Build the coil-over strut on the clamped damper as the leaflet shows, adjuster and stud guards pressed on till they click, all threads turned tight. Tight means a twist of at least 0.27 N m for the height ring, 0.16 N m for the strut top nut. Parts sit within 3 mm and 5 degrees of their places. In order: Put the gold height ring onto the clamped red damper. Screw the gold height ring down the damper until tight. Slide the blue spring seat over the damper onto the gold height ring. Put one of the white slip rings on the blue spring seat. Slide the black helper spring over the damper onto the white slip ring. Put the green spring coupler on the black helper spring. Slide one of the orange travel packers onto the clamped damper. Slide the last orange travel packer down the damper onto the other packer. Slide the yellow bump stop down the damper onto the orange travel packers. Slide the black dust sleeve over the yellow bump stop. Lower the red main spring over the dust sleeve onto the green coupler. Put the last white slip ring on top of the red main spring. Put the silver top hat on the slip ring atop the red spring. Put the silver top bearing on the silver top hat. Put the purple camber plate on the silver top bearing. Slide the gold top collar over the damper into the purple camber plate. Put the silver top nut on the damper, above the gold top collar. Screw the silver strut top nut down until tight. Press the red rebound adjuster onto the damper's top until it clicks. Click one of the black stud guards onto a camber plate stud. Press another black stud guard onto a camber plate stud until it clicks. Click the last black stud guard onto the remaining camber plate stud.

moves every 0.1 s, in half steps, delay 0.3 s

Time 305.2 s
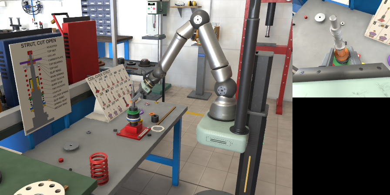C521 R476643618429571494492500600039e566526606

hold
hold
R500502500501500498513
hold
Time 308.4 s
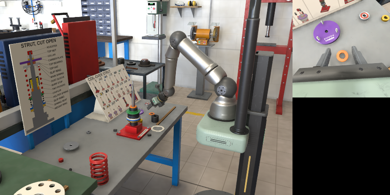C521 R506685689452571552574501567057e541559633

R500510500
R500502500
R500502500500500500460
R500500500501500498460
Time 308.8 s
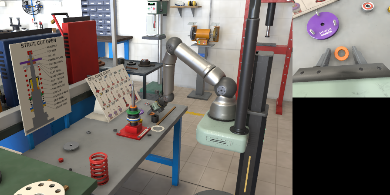C521 R506692690452571552574501567057e539563635

R499500497500500500460
hold
R502496501
R500476500
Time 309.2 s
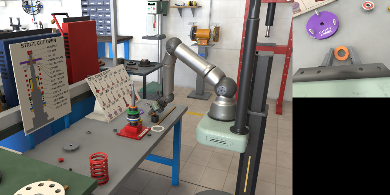C521 R506692689452571552574500567040e538564635

R499454497e510460476
R493434483e516444459
R485422468501498498500
R483416456
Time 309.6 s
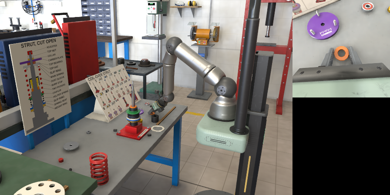C521 R506690689452571552574501567040e539562634

R478416451500498500500
R476420446500496500500
R476420444500496500500
R476420444500496500500
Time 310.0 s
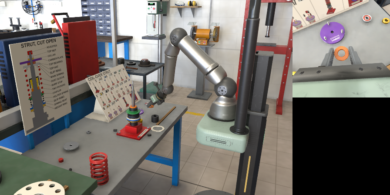C521 R503671681452571552573500568040e546544619

R476420446500494500500
R474420443500494500500
R474420443500496500500
R476420444500496500500
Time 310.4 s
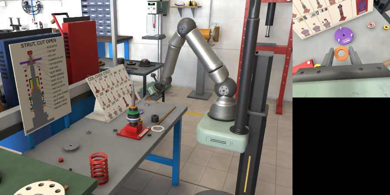C521 R498655671450571550571500570040e553534608

R478422446500494500500
R480434453
R482450465500496500500
R483454469
